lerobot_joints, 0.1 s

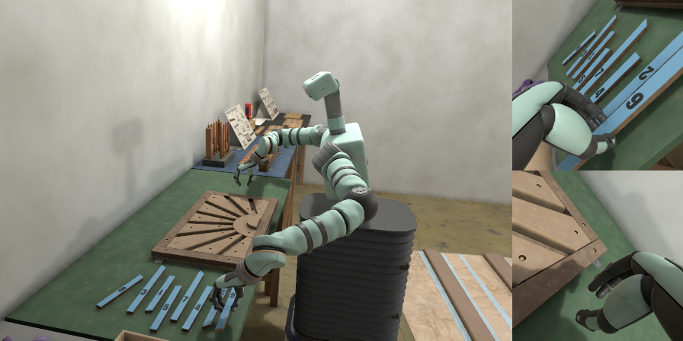R joints 81 47 -63 128 81 -113 120, 471 -49 65, 0 1 -100, 98 18 0, 26, tips 13 20 104, 18 58 105, 3 59 105. L joints 143 140 -140 72 133 -61 -34, 327 708 33, 0 0 -100, -100 -1 0, 13, tips 13 -27 104, 17 -52 105, 3 -53 105. Torso joints 146. Base. Camera 130 1413 638, 18 -93 -32, -98 -20 4
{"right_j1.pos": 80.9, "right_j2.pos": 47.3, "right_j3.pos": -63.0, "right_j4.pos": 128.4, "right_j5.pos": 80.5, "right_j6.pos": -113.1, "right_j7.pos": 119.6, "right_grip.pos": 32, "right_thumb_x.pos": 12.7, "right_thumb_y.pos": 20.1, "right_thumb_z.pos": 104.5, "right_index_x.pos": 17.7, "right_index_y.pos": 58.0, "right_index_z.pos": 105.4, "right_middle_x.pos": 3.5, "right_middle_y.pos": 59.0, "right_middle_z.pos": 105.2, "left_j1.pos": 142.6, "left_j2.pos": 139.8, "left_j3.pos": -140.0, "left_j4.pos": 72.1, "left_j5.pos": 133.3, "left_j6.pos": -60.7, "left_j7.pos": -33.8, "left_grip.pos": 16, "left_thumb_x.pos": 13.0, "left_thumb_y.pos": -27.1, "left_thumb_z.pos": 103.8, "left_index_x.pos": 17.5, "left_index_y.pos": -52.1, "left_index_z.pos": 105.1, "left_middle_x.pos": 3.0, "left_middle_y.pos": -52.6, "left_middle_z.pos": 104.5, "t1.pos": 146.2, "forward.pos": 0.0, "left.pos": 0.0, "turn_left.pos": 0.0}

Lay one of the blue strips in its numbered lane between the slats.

{"right_j1.pos": 80.9, "right_j2.pos": 47.3, "right_j3.pos": -63.1, "right_j4.pos": 128.3, "right_j5.pos": 80.5, "right_j6.pos": -113.1, "right_j7.pos": 119.6, "right_grip.pos": 32, "right_thumb_x.pos": 12.4, "right_thumb_y.pos": 20.1, "right_thumb_z.pos": 104.7, "right_index_x.pos": 17.7, "right_index_y.pos": 58.1, "right_index_z.pos": 105.6, "right_middle_x.pos": 3.5, "right_middle_y.pos": 58.5, "right_middle_z.pos": 105.4, "left_j1.pos": 136.7, "left_j2.pos": 139.5, "left_j3.pos": -132.0, "left_j4.pos": 79.4, "left_j5.pos": 133.8, "left_j6.pos": -64.4, "left_j7.pos": -30.9, "left_grip.pos": 0, "left_thumb_x.pos": 14.1, "left_thumb_y.pos": -38.3, "left_thumb_z.pos": 99.6, "left_index_x.pos": 17.0, "left_index_y.pos": -43.3, "left_index_z.pos": 102.3, "left_middle_x.pos": 3.2, "left_middle_y.pos": -48.1, "left_middle_z.pos": 103.0, "t1.pos": 146.2, "forward.pos": 0.0, "left.pos": -0.1, "turn_left.pos": 0.0}
